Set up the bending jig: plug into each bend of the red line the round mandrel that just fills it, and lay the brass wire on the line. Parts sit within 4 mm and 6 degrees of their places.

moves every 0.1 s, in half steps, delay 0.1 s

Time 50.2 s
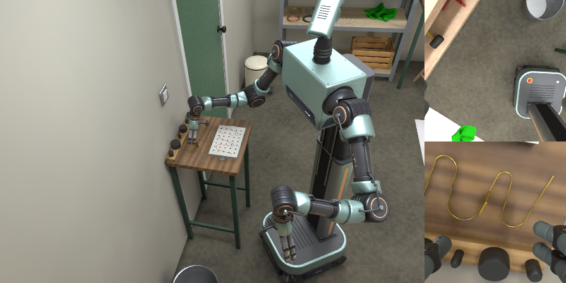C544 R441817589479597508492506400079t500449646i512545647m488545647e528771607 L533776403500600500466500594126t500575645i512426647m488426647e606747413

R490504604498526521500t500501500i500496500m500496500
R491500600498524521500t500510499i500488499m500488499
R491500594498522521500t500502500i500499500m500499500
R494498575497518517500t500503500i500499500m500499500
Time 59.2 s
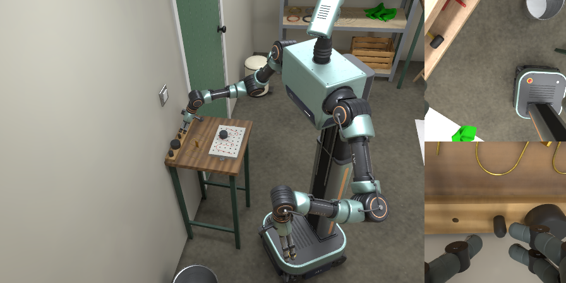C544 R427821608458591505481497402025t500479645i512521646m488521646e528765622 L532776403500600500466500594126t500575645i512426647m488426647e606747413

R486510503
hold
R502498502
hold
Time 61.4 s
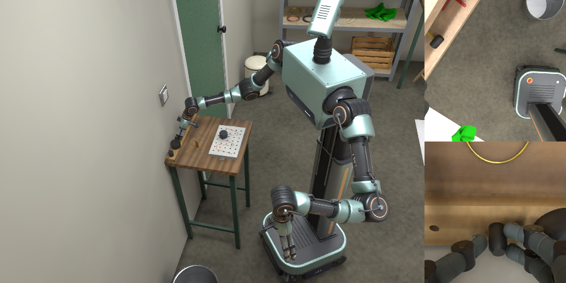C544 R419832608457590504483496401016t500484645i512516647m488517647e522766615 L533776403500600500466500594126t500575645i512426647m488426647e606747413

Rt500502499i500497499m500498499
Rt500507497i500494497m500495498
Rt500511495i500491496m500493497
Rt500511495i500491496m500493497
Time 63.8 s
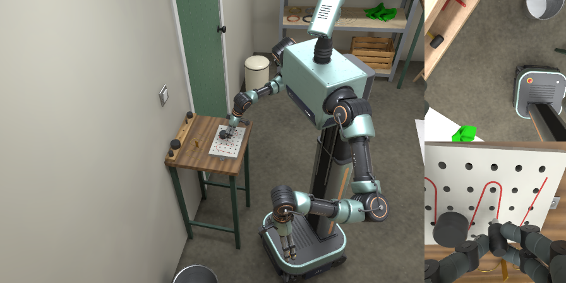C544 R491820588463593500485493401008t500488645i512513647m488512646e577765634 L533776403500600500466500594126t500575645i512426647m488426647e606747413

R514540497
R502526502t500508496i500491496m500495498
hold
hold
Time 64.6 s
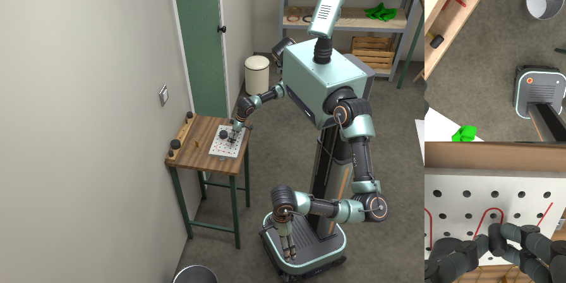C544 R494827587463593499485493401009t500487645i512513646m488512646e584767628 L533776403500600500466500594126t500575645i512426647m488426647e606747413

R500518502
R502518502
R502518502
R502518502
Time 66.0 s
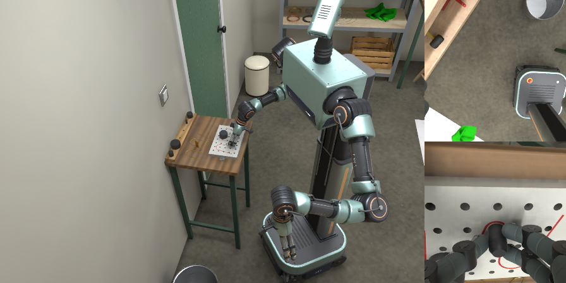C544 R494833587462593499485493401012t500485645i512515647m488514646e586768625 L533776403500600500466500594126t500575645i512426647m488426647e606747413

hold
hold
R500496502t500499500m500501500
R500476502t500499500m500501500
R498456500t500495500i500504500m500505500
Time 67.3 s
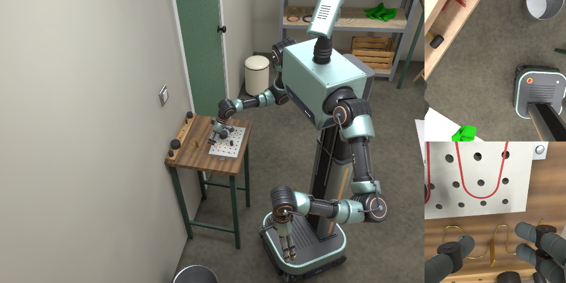C544 R466821583462592506473495404039t500471645i512527647m488528646e562776615 L532776403500600500466500594126t500575645i512426647m488426647e606747413

R403498484502514502500
R403498484503512503500
R401498484503512503500
R403498484501512504500
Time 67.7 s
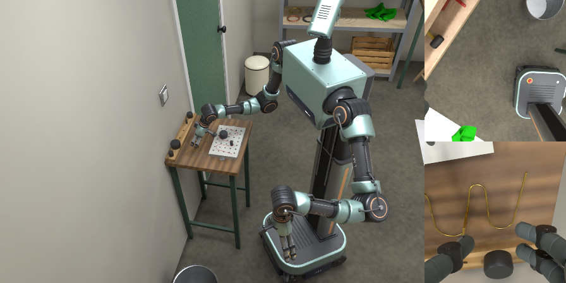C544 R447821579462592511465496407039t500471645i512527647m488528646e543777601 L533776403500600500466500594126t500575645i512426647m488426647e606747413

R401496484501512504500
R403498484502512502500
R405498486502512502500
R411498486502512502500
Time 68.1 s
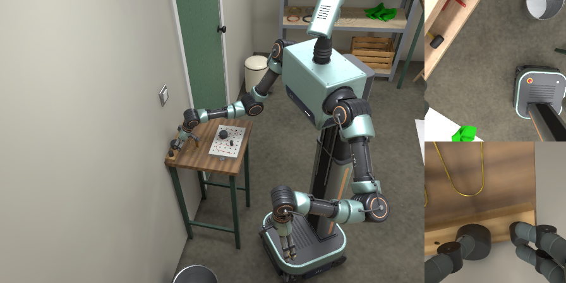C544 R422821575462591516455497411039t500471645i512527647m488528646e524771590 L533776403500600500466500594126t500575645i512426647m488426647e606747413

R439508491500508502500
R464514493500506502500
R488512501
R498502502
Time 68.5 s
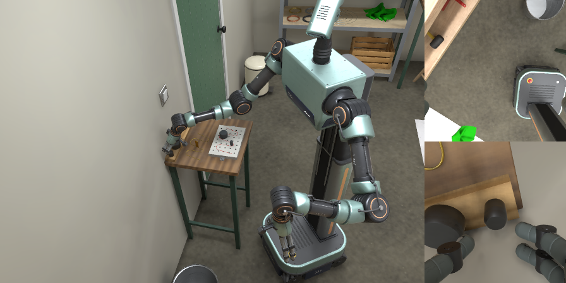C544 R410823573463591520450498413039t500471645i512527647m488528646e509761582 L532776403500600500466500594126t500575645i512426647m488426647e606747413

hold
hold
R500518502t500503500i500497500m500497500
R500536502t500504499i500496499
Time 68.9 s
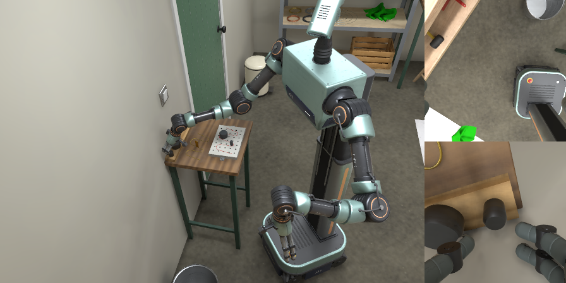C544 R410823573462590519450498413039t500471645i512527647m488528646e509760582 L533776403500600500466500594126t500575645i512426647m488426647e606747413

R502540502t500502500i500498500
R505536503t500505499i500496499m500497499
R504520501t500511497i500491498m500492498
R502506502t500501500i500499500m500499500
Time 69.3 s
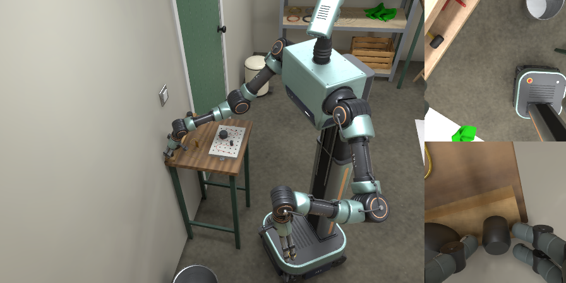C544 R410832573462591520450498413030t500476644i512523646m488524646e507759581 L532776403500600500466500594126t500575645i512426647m488426647e606747413

Rt500496502i500503501m500502501
Rt500495502i500503501m500499501
Rt500498501m500497501
hold
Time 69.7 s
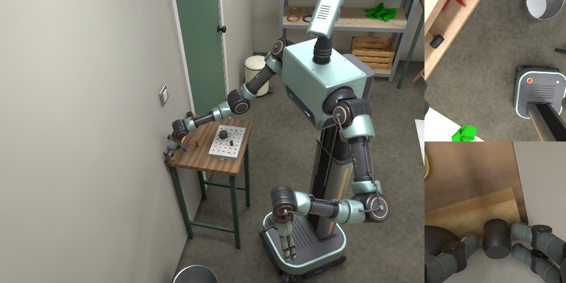C544 R410832573462590519450498413030t500475645i512523646m488523646e507758581 L533776403500600500466500594126t500575645i512426647m488426647e606747413

Rm500496500
Rt500504499i500498499m500498499
Rt500511497i500492498m500493498
Rt500518494i500487496m500488496
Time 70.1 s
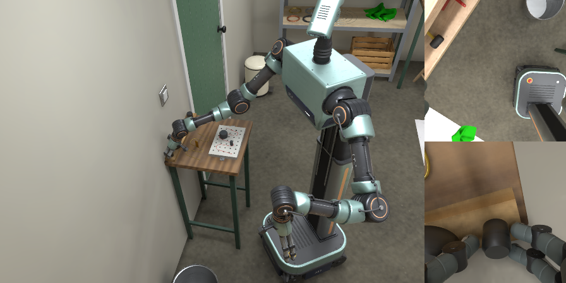C544 R410832573462591519450498413028t500476645i512523646m488519646e507758581 L533776403500600500466500594126t500575645i512426647m488426647e606747413

Rt500514495
R502494502t500513495i500489497m500488496
R502476502
R505454503t500513495
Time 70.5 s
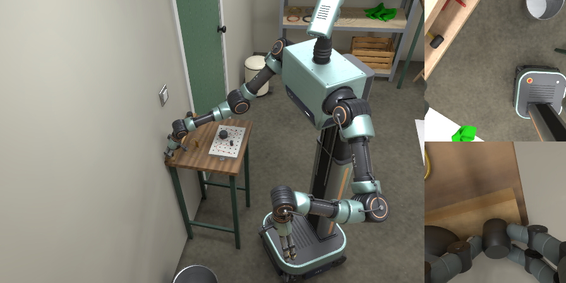C544 R410832573462591519450498413019t500481644i512519645m488517646e507758581 L533776403500600500466500594126t500575645i512426647m488426647e606747413

R511434506
R529426512
R558448524t500516494i500488496m500487495
R583478535498500500500
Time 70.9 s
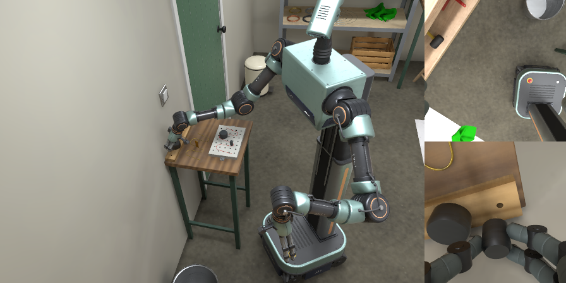C544 R414818575462590519450498413019t500481644i512518645m488516646e512763584 L532776403500600500466500594126t500575645i512426647m488426647e606747413

R597496541i500487496
R599498542m500486495
R596500539500500498500
R596502539
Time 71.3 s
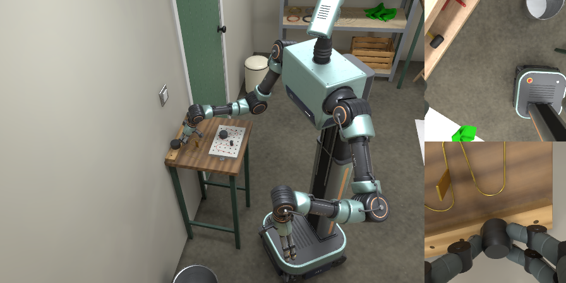C544 R434817583462591518450497413019t500481644i512518646m488516646e529773596 L533776403500600500466500594126t500575645i512426647m488426647e606747413

R594500539
R597500541
R599498540498500498500
R599498540
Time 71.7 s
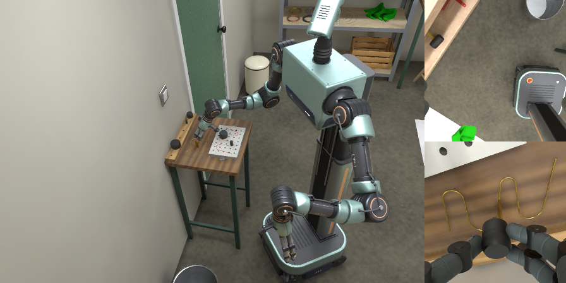C544 R455818591462591518451497413019t500481644i512518646m488516646e547776610 L533776403500600500466500594126t500575645i512426647m488426647e606747413

R597498541
R597500541
R594500537
R596500539
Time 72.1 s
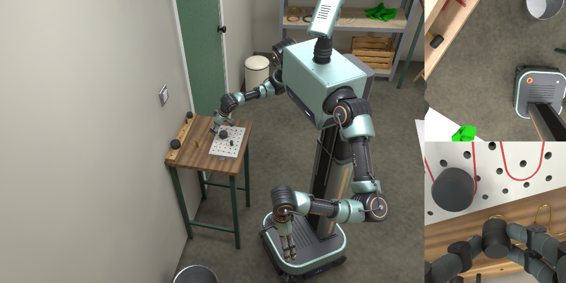C544 R475818599463591517451496413019t500481644i512518646m488516646e563770628 L533776403500600500466500594126t500575645i512426647m488426647e606747413

R594500537
R590502536498500498500
R574516531
R554532521
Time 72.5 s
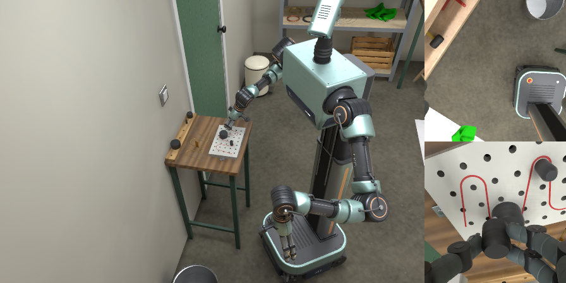C544 R493818606463591517451496413019t500481644i512518646m488516646e573754648 L533776403500600500466500594126t500575645i512426647m488426647e606747413

R529540512
R513538505
R504524499
hold
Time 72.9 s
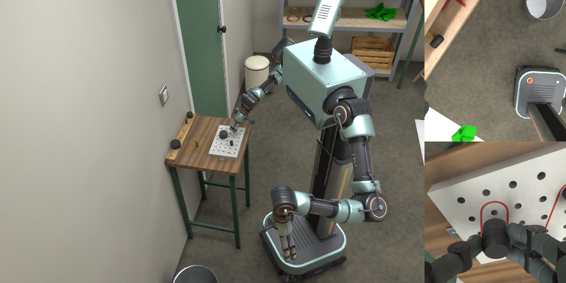C544 R500827609463592517450496413019t500481644i512518646m488516646e581752648 L533776403500600500466500594126t500575645i512426647m488426647e606747413

hold
hold
R501508504502500498500
R501518504501500496500
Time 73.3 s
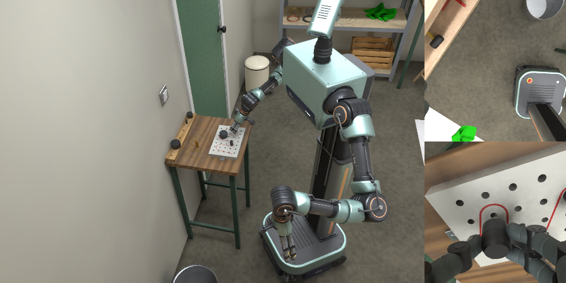C544 R500827609463592517451496413019t500481644i512518646m488516646e582753647 L533776403500600500466500594126t500575645i512426647m488426647e606747413

R500524502
R502524500
R502516502
hold
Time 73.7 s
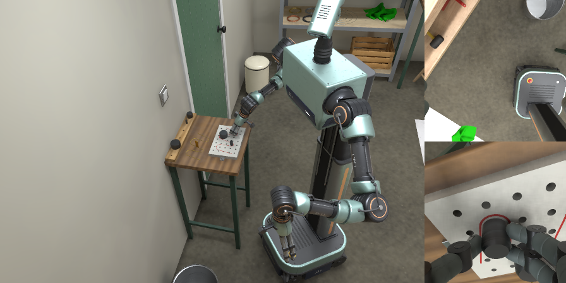C544 R500832609465592517451497413019t500481644i512518646m488516646e583756643 L533776403500600500466500594126t500575645i512426647m488426647e606747413

hold
R502500502
Rt500512496i500490497m500490497
Rt500504499i500497499m500497499
Rt500499500i500501500m500501500
Rt500498500i500502500m500502500
Rt500497500i500503500m500503500
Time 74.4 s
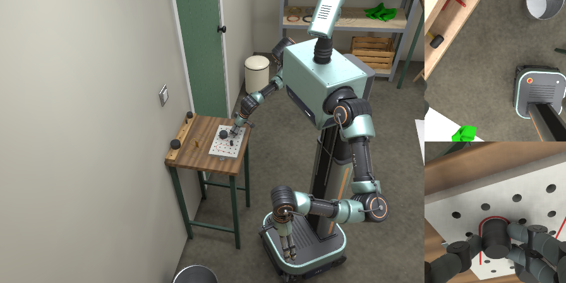C544 R500833609465592517451497413021t500480645i512519646m488517646e583757642 L533776403500600500466500594126t500575645i512426647m488426647e606747413

hold
hold
Rm500503500
R500496502t500499500i500501500m500503500
R500474502
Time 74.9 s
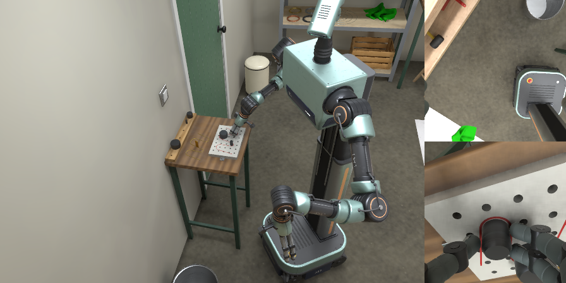C544 R500833609465592517450497413027t500477645i512522646m488521646e583757642 L533776403500600500466500594126t500575645i512426647m488426647e606747413

R499452504t500495501i500505501m500505501
R481444514500498500500t500489501i500510501m500511501
R461450529500496500500m500510500
R436468544500492502500
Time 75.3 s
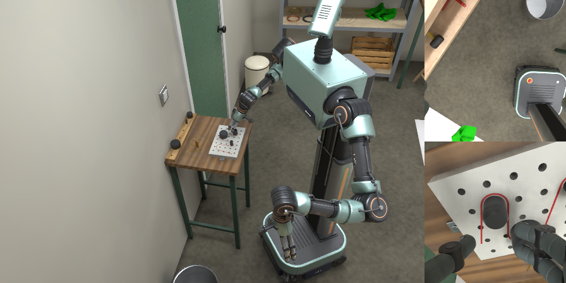C544 R497824611465592517451497413042t500470646i512528647m488529647e577750651 L533776403500600500466500594126t500575645i512426647m488426647e606747413

R420488556500490502500i500503500
R413496562500490502500m500501500
R413496562500490502500
R413496560500490502500
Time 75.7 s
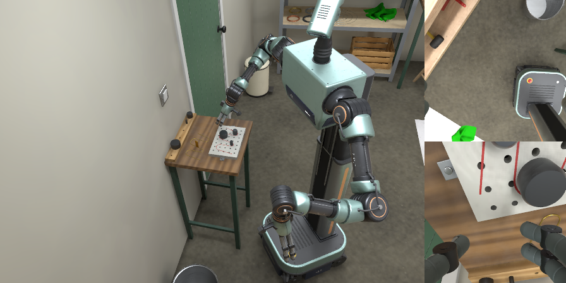C544 R482821621463592515457497410050t500466646i512532647m488533646e554732663 L532776403500600500466500594126t500575645i512426647m488426647e606747413

R413498560502490502500
R411498562502490502500
R411498564500490502500
R413498562500490502500
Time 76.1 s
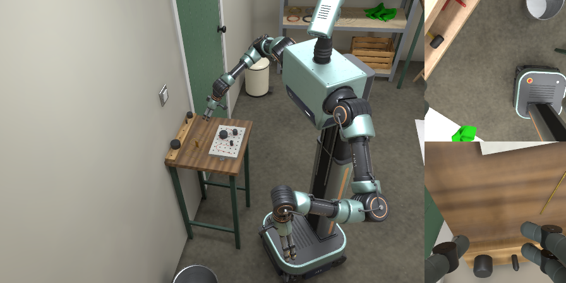C544 R462821634462591513464498407050t500466646i512533647m488533647e546732662 L533776403500600500466500594126t500575645i512426647m488426647e606747413

R411498562502490502500
R411498560503490503500
R416500557501490504500
R436508544500492502500
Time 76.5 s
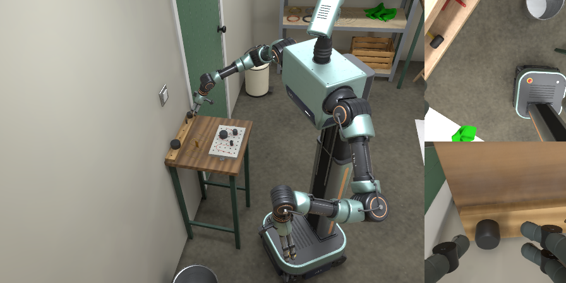C544 R440821649459591510471498404050t500466646i512533647m488533647e540742655 L533776403500600500466500594126t500575645i512426647m488426647e606747413

R459516529
R483512514502498502500
hold
R504498501
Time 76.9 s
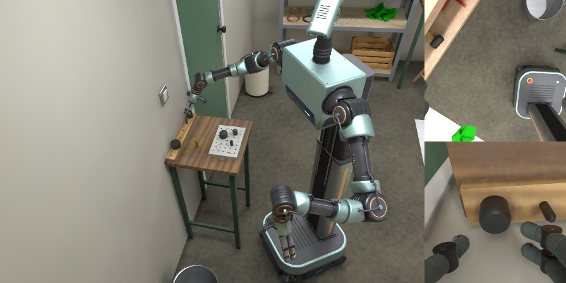C544 R432823654459591509474498403050t500466646i512533647m488533647e533748647 L532776403500600500466500594126t500575645i512426647m488426647e606747413

hold
hold
hold
hold
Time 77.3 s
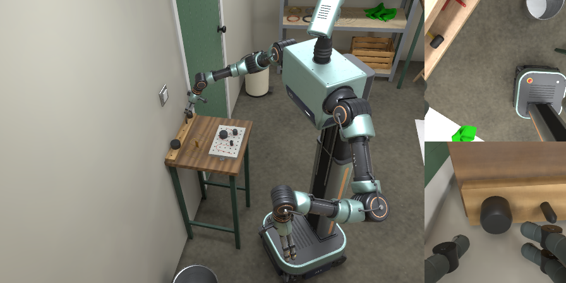C544 R432823654458590509474498403050t500466646i512533647m488533647e533748647 L533776403500600500466500594126t500575645i512426647m488426647e606747413

R502498498
hold
hold
hold
R502516500t500502500i500499500m500499500
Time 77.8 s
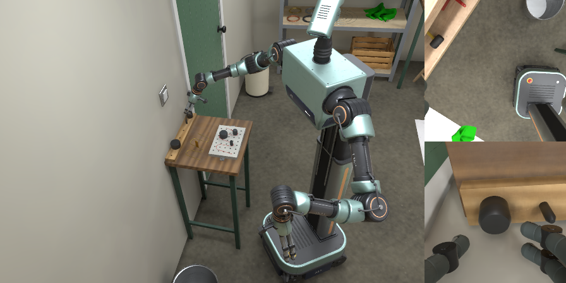C544 R432823654458590509474498403050t500466646i512533647m488533647e533749647 L533776403500600500466500594126t500575645i512426647m488426647e606747413

R502534500t500507499i500495499m500496500
R502542500t500503500i500497500m500497500
R500534500t500506499i500495499m500495499
R502520500t500499500i500501500m500499500
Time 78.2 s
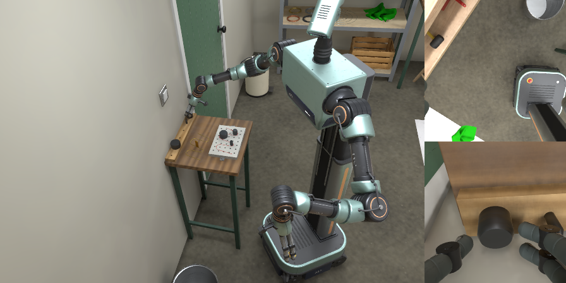C544 R432830654458591509474498403043t500470645i512530646m488531647e532752643 L533776403500600500466500594126t500575645i512426647m488426647e606747413

Ri500501500
hold
Rt500504500i500496500m500496500
Rm500495500
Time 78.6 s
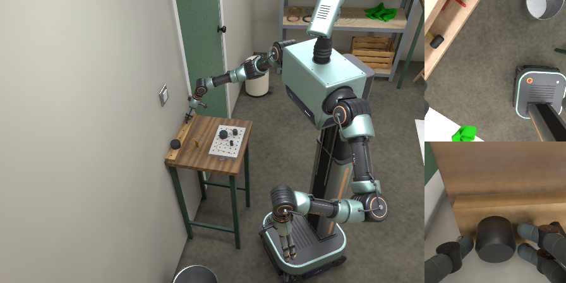C544 R432832654458590509474498403043t500470645i512530646m488530646e532754641 L533776403500600500466500594126t500575645i512426647m488426647e606747413

Rt500505500i500495500
Rt500504500i500496500m500495500
Rt500501500i500499500m500499500
Rt500508498i500495499m500494499
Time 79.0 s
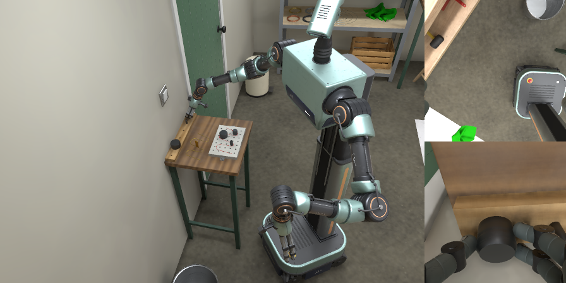C544 R432832654458590509474498403033t500474646i512525647m488525647e532754642 L533776403500600500466500594126t500575645i512426647m488426647e606747413

Rt500515495i500489497m500489497
Rt500519493i500486496m500486496
R502494500t500516494i500487496m500488496
R502474500t500517494i500486496m500487496
R504448499i500487496
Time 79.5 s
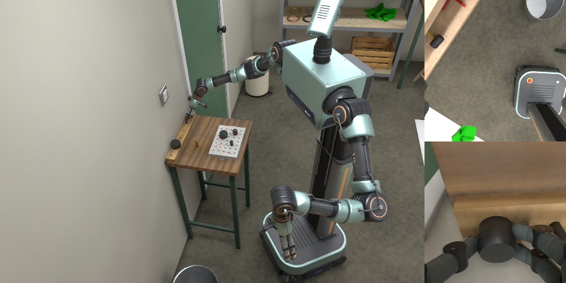C544 R432832654459591509474498403030t500476645i512524646m488523646e532753642 L532776403500600500466500594126t500575645i512426647m488426647e606747413

R511428485t500515495m500488496
R526424468
R542448440i500488497
R558480416500500498500
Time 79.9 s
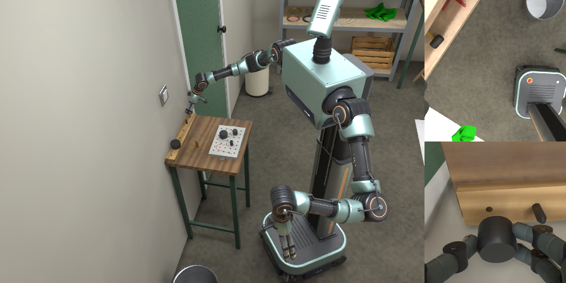C544 R434820651458590509474498403030t500476645i512524646m488523646e536746650 L532776404500600500466500594126t500575645i512426647m488426647e606747413

R564496405m500489497
R562496407
R562498407t500514496
R564498407
